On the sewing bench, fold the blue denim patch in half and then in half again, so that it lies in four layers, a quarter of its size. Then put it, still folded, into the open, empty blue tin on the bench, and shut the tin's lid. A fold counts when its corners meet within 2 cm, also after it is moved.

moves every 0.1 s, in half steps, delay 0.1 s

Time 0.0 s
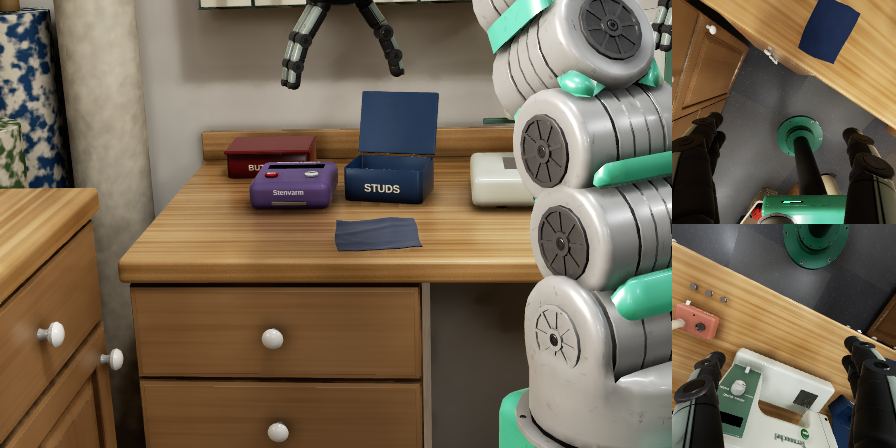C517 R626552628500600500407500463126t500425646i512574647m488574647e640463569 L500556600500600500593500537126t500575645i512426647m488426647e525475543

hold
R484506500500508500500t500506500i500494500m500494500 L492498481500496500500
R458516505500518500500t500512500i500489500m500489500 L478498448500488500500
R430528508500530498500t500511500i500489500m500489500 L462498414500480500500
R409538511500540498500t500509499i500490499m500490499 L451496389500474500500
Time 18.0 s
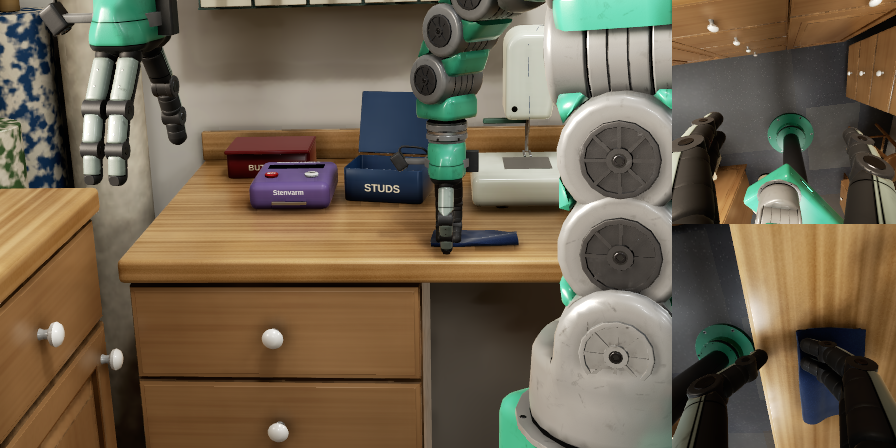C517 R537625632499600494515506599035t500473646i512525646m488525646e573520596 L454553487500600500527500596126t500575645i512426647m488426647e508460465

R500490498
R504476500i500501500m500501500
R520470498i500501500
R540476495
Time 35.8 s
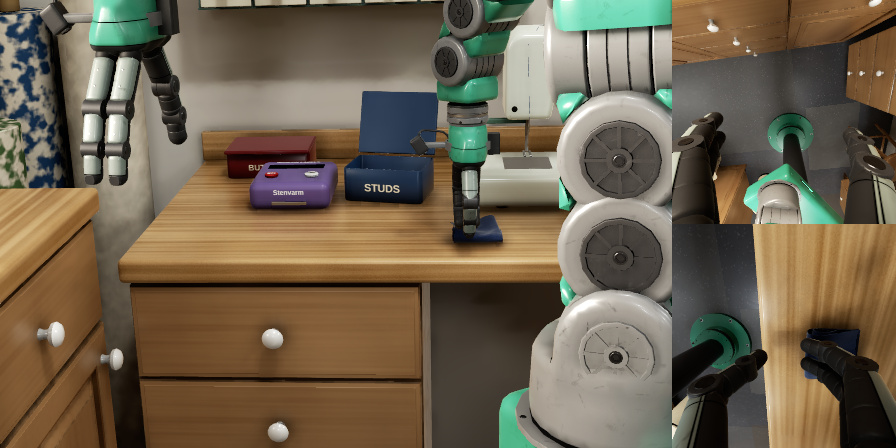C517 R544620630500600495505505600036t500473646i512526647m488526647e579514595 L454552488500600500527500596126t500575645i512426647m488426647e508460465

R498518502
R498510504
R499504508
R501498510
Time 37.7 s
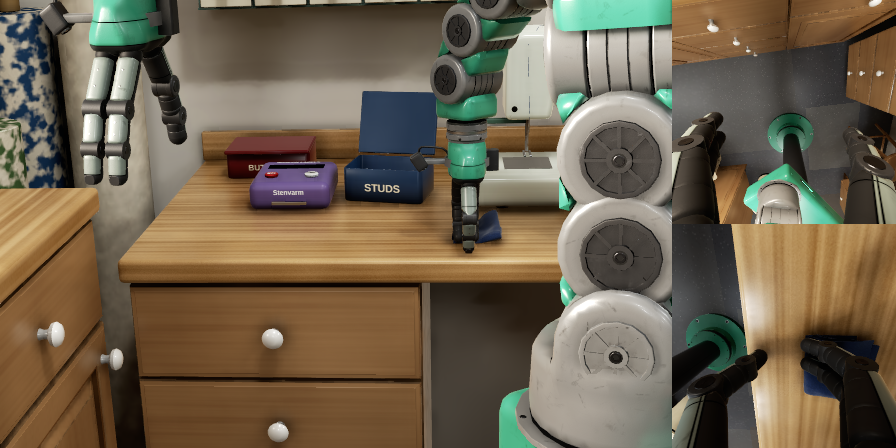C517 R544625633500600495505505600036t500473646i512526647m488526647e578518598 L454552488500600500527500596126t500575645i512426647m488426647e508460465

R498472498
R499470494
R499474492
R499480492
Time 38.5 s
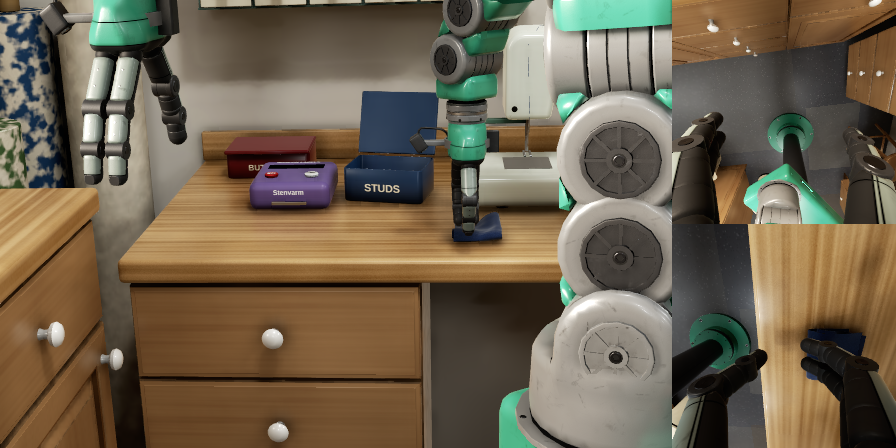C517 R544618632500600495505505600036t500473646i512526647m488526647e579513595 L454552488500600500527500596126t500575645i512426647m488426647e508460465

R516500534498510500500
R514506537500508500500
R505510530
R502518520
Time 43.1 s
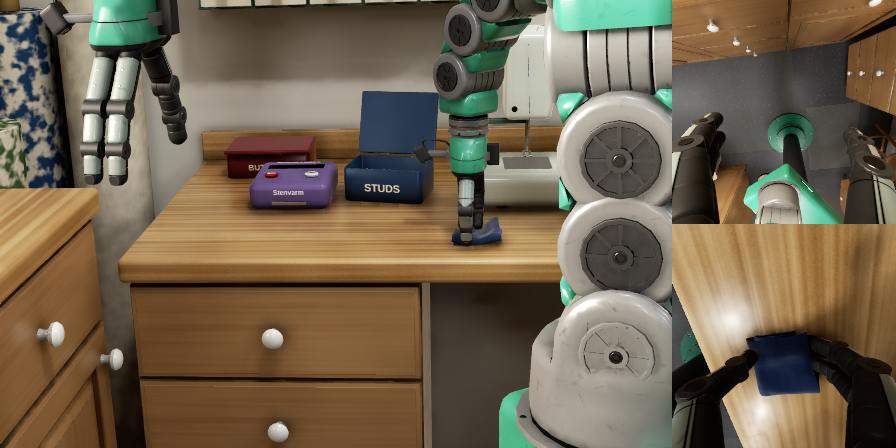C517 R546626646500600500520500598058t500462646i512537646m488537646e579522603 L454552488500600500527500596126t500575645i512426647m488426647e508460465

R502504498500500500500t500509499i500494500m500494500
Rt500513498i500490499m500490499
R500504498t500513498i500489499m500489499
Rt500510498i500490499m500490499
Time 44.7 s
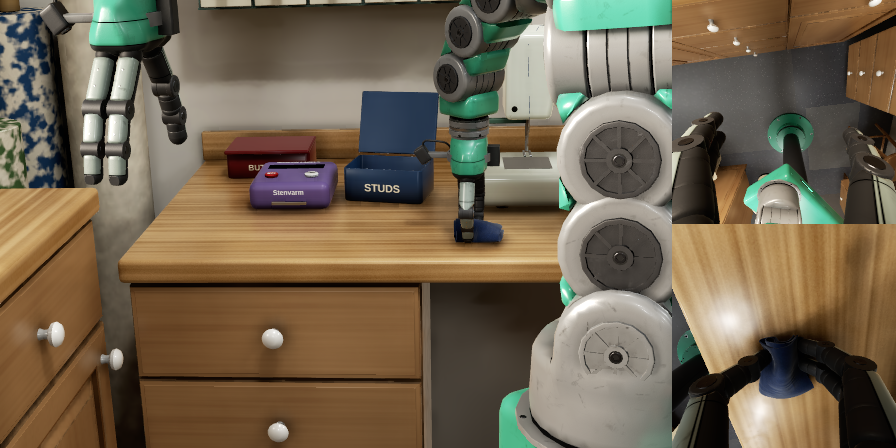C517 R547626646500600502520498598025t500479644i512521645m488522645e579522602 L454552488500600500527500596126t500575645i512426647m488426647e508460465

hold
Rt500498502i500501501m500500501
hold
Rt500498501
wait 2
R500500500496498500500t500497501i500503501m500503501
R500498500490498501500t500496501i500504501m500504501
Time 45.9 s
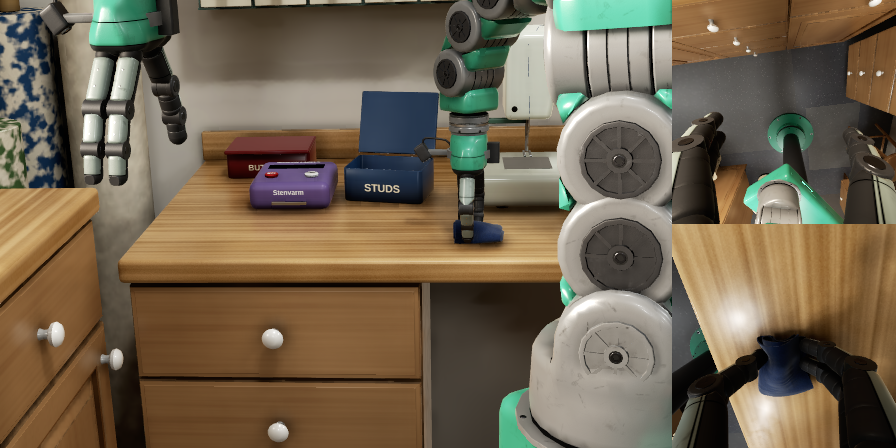C517 R546625645499600491519509598036t500472646i512526646m488526647e579526607 L454552488500600500527500596126t500575645i512426647m488426647e508460465

R500496498478500505500t500496500
R500496498476500505500i500504501
R500496498476500505500i500502500m500503500
R500498500476500505500m500501500
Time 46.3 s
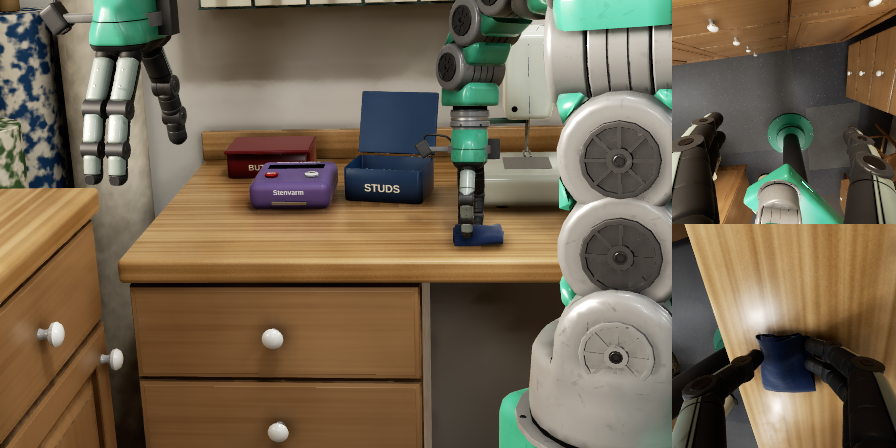C517 R546624644496597475519525595045t500468646i512531646m488531646e580533613 L454552488500600500527500596126t500575645i512426647m488426647e508460465

R498498502478500505500
R500498502482500504500i500499500m500499500
R500498500488500503500e509532523
R500502500492500501500e510518519
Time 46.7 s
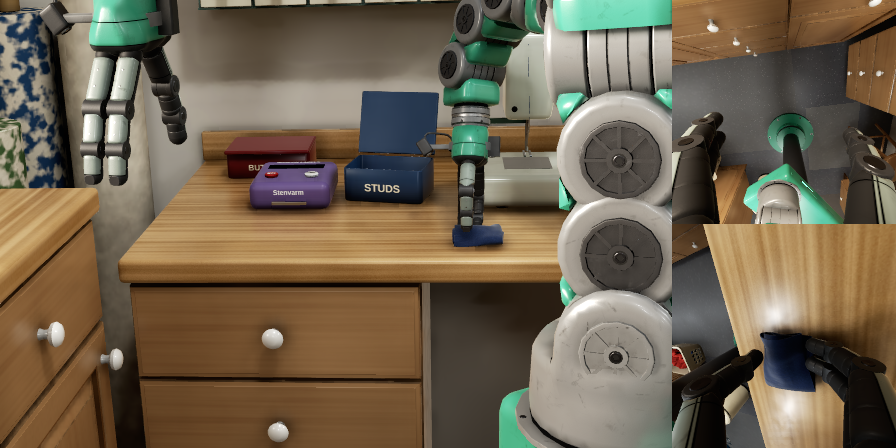C517 R546623644493593464518537591046t500468646i512532646m488532646e581541617 L454552488500600500527500596126t500575645i512426647m488426647e508460465

hold
hold
R500494500
R500488500t500503500i500498501m500498501
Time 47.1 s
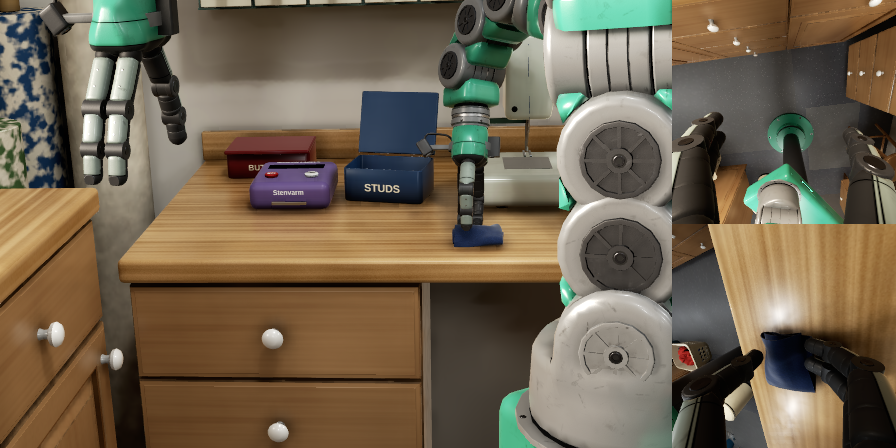C517 R546623644493592461518540590045t500468646i512530646m488531646e582543620 L454552488500600500527500596126t500575645i512426647m488426647e508460465

R500480498506500499500t500505499i500496500m500496500
R499478494512498499500t500502500i500499500m500499500
R496474486518496498500t500505499i500496499m500496499
R496474480522494495500t500501500i500498500m500498500
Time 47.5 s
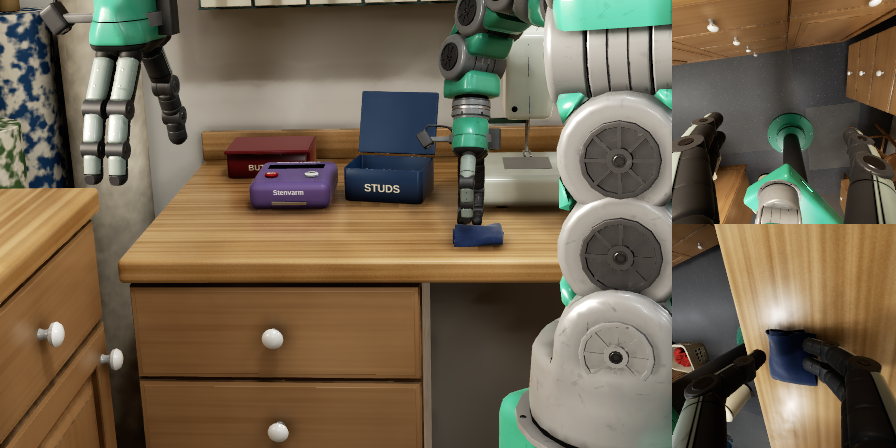C517 R546619644494594466517535592040t500471645i512528647m488528647e582532615 L454553488500600500527500596126t500575645i512426647m488426647e508460465

R497482472524494495500t500504499i500497499m500497499
R496492466524494497500t500499500i500499500m500499500
R493498461524494497500
R493498461524496495500t500499501
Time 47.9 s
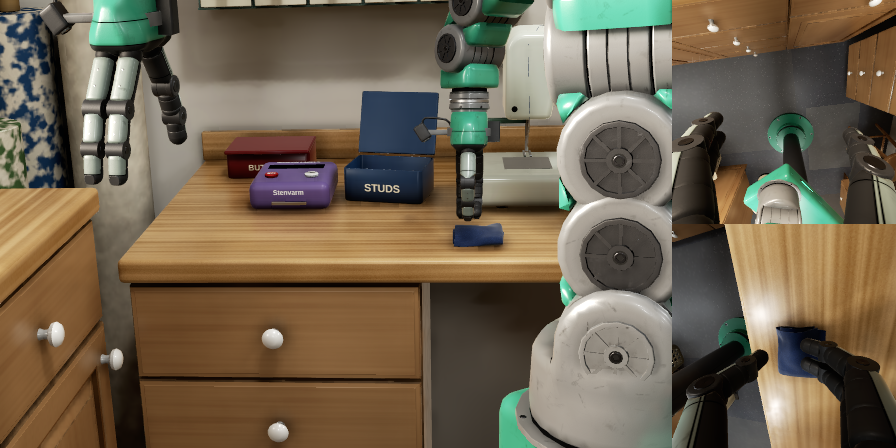C517 R545616638497598482513519597035t500474645i512526646m488526646e581518604 L454552488500600500527500596126t500575645i512426647m488426647e508460465

R494498466520496496500
R497500474514496498500
R498500486508498499500
hold
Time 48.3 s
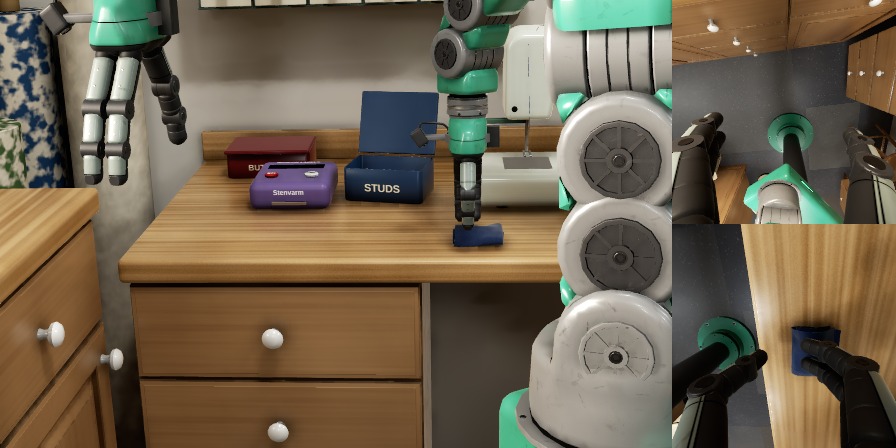C517 R544616632499600493511507599036t500473646i512526646m488526646e580512596 L454552488500600500527500596126t500575645i512426647m488426647e508460465

hold
hold
R501500506500526500500
R502498514500552500500
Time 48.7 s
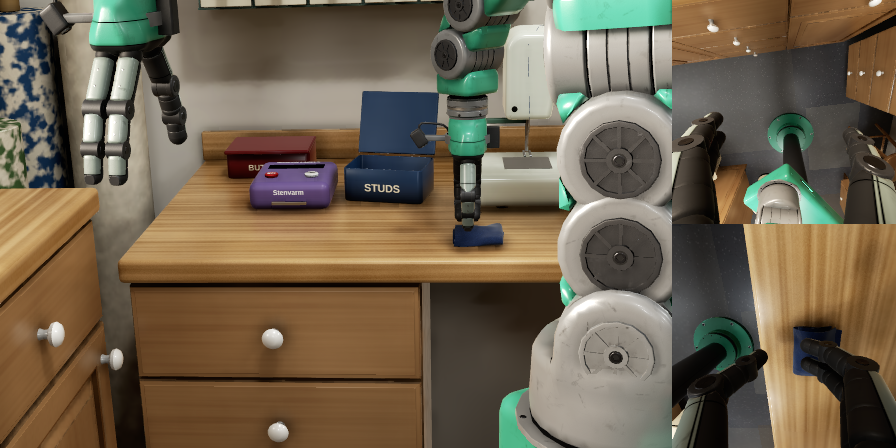C517 R544616632499600495512505599035t500473646i512526646m488526646e579511595 L454552488500600500527500596126t500575645i512426647m488426647e508460465

R500498520500572500500
R501500522500584500500
R501500522500590500500
R501498522500590500500
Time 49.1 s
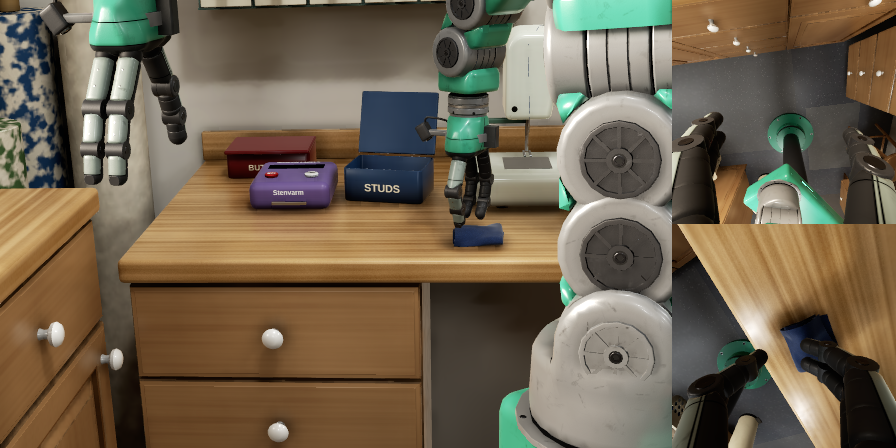C517 R544616636497600496562505578035t500473646i512526646m488526646e581512598 L454552488500600500527500596126t500575645i512426647m488426647e508460465

R501498522500590500500
R501500522500590500500
R501500522500590500500
R500504520500586500500
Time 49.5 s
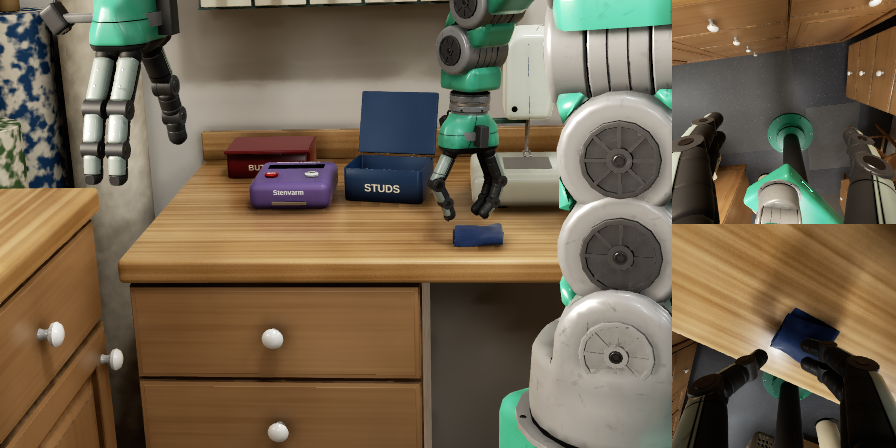C517 R544616640495600498597505525035t500473646i512526646m488526646e581513599 L454552488500600500527500596126t500575645i512426647m488426647e508460465

R500516516500562500500
R499530510500534500500
R498534504502514500500
R500530498
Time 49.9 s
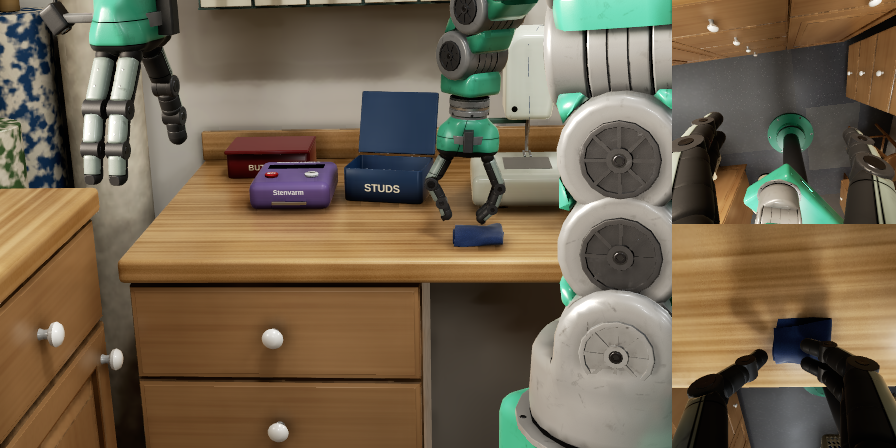C517 R544619643495600500599505488035t500473646i512526646m488526646e581516601 L454552488500600500527500596126t500575645i512426647m488426647e508460465

R500522496
R499516494
R499512494
R502510496498498500500
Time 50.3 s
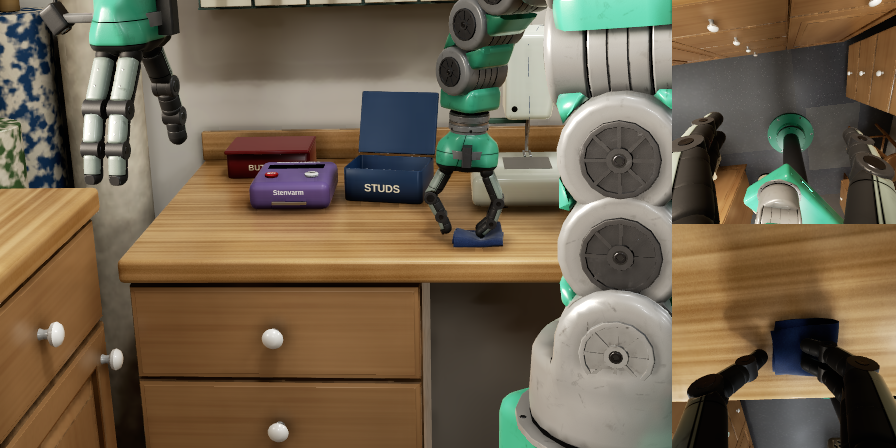C517 R544624643495600501599505486035t500473646i512526646m488526646e580519601 L454552488500600500527500596126t500575645i512426647m488426647e508460465

R501506490498482500500
R498502482500464500500
R497502472500450502500i500501501
R500502468500440502500m500501501
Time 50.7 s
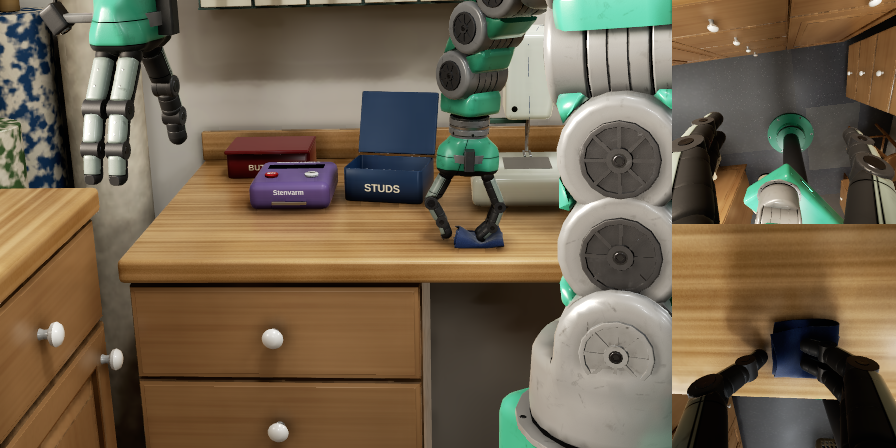C517 R544625641495600500600505498035t500473646i512525646m488526646e580518600 L454552488500600500527500596126t500575645i512426647m488426647e508460465

R502502466500432500500
R500502466500428500500i500502501
R502502464500424500500
R506502463498422502500
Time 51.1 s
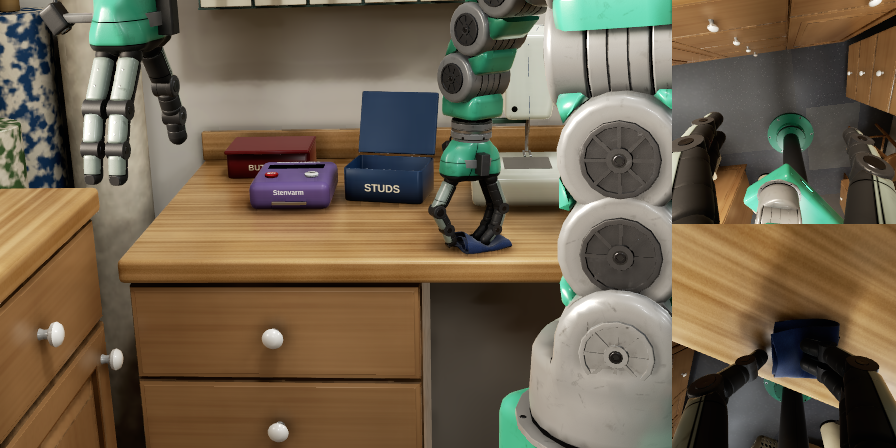C517 R544625633496600497587505549035t500473646i512526646m488526647e579515596 L454552488500600500527500596126t500575645i512426647m488426647e508460465

R510502465498422500500i500501501
R510502467498424500500
R509502471498428500500i500500501
R509502475498434500500
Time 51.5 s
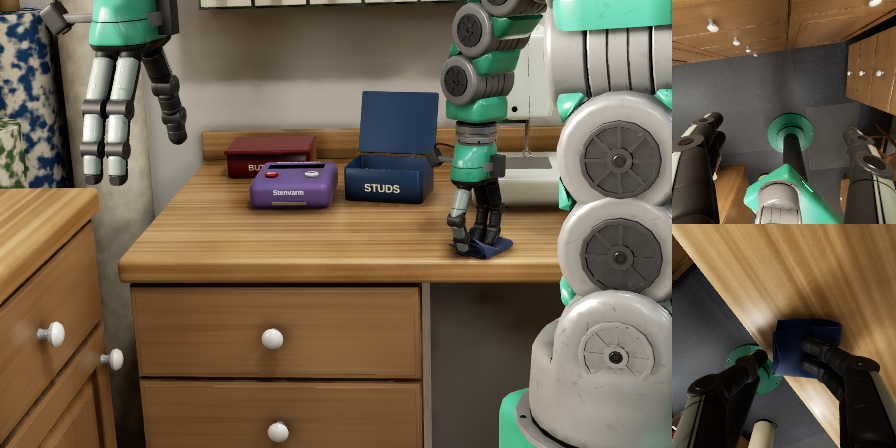C517 R546625626497600495548505588036t500473646i512527647m488526647e580513593 L454552488500600500527500596126t500575645i512426647m488426647e508460465

R510504479500444500500
R508504481502454500500i500498500
R504506481512472497500
R500510482526490495500
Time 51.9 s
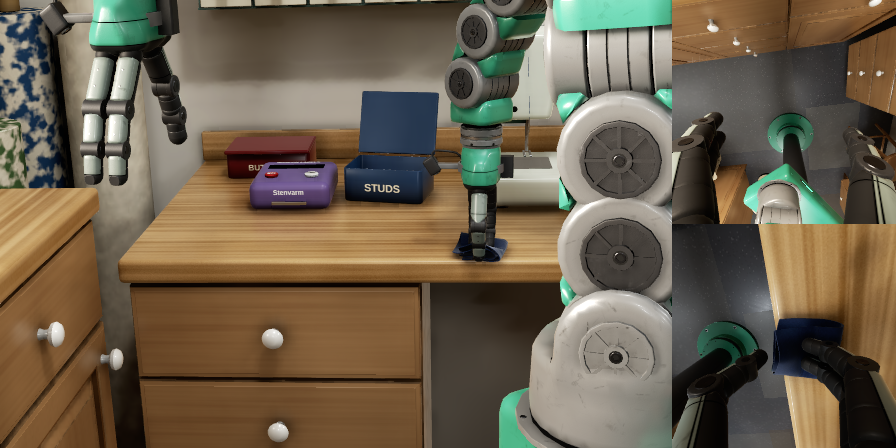C517 R548625621499600497513503599036t500473646i512527647m488526647e580511589 L454552488500600500527500596126t500575645i512426647m488426647e508460465

R496512480538498496500i500498500
R497514478546500495500
R498516480548502494500i500498500
R498514482550502494500i500497500m500499500e431534363
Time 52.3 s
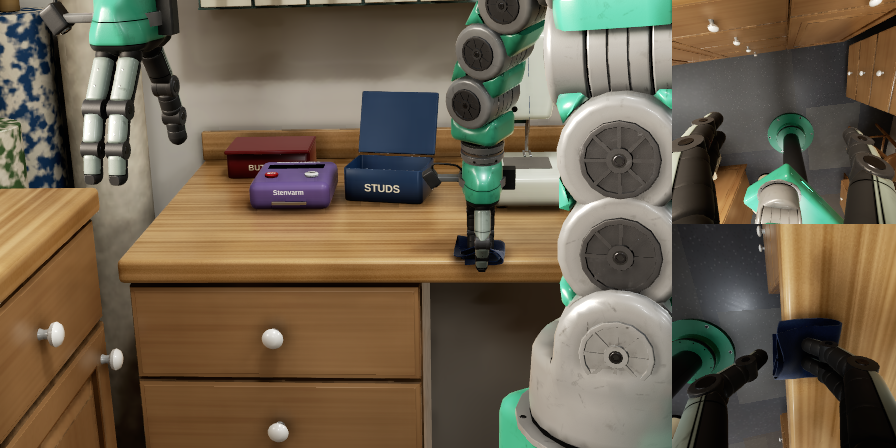C517 R548626618502598521510479597037t500473646i512528647m488527647e573509573 L454552488500600500527500596126t500575645i512426647m488426647e508460465

R500514486548500494500i500497500e438552364
R497514488546500495500m500498500e444568366
R500512496542500495500
R498508498536500496500m500498499
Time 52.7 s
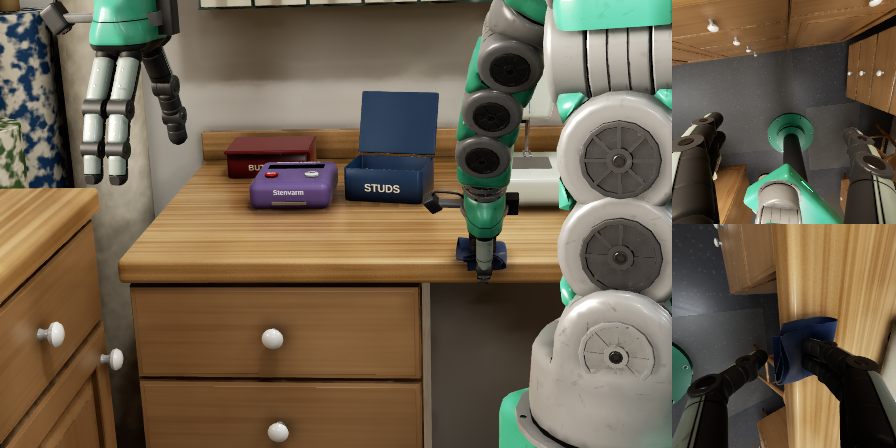C517 R548629616506583556509444582036t500473646i512527647m488527647e558523539 L454552488500600500527500596126t500575645i512426647m488426647e508460465

R500502500522500497500i500497499
R498496500t500502500i500496500m500497500
Rt500504499i500496499m500497500
R500496500t500502500i500498500m500499500
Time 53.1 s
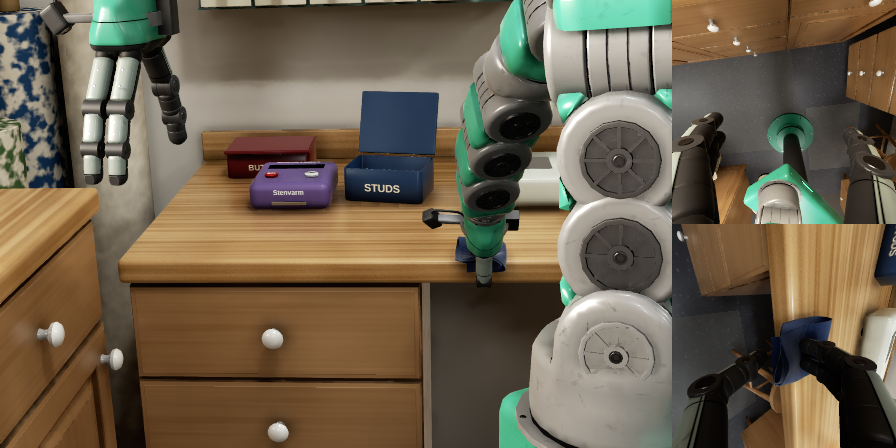C517 R548629616507575566508434574032t500474646i512523647m488524647e557530530 L454552488500600500527500596126t500575645i512426647m488426647e508460465

R500496502t500501500m500499500
R500496504t500504499i500497499m500497499
R501496506t500508498i500494499m500494499
R500496504t500509497i500493498m500493498
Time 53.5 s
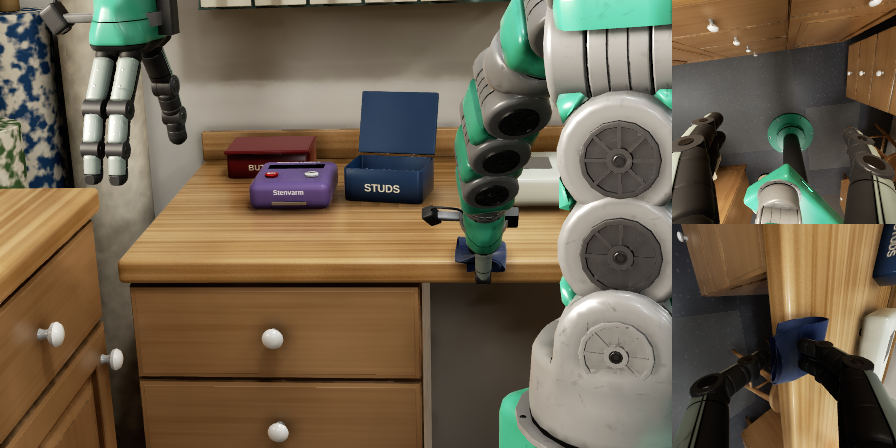C517 R548628617507575566508434574027t500478645i512521646m488522646e557529531 L454552488500600500527500596126t500575645i512426647m488426647e508460465

R500494504t500507498i500494499m500494499
R500494504t500505499i500495499m500495499
R500492504
R500492504t500503500i500497500m500497500
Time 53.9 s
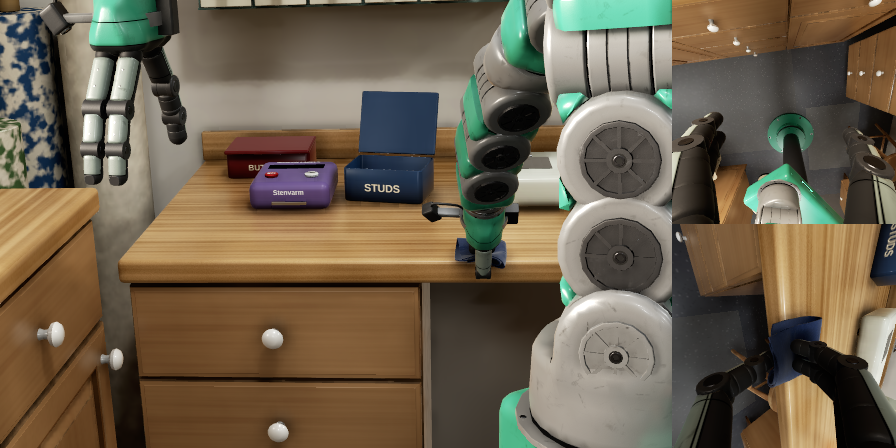C517 R548627618507575566508434574011t500486643i512514645m488515645e558528532 L454552488500600500527500596126t500575645i512426647m488426647e508460465

R500492504t500503500i500497500m500497500
R500492504i500497500m500497500
R500492504t500503500i500497500m500497500
R500492502i500497500m500497500
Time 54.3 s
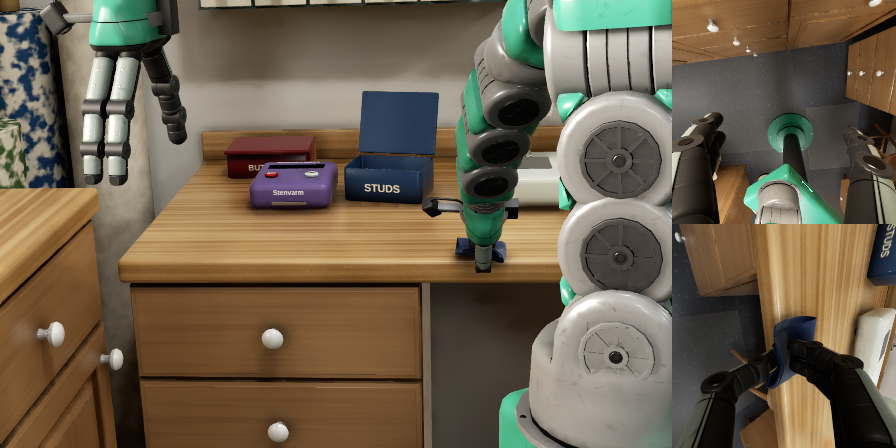C517 R548625618507575566508434575005t500489643i512511645m488512645e558526533 L454552488500600500527500596126t500575645i512426647m488426647e508460465

R500494502t500503500i500497500
Rt500503499i500497499m500497499
Rt500503499i500497499m500497499
Rt500503499i500497499m500497499
